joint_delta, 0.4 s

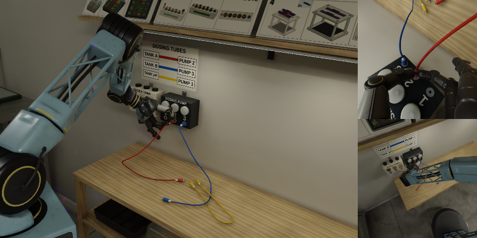R joints -21 53 33 89 -97 71 -22, 810 405 1055, 74 -37 -56, -21 67 -72, 7, tips 0 -18 159, 30 94 176, 0 12 161, -30 94 177. Torso joints 585. Base. Camera -17 -726 1632, 57 73 -37, 80 -60 5

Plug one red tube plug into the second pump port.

R499506497485499496491493t500510494i500500500m500485491r500500499 B500500500
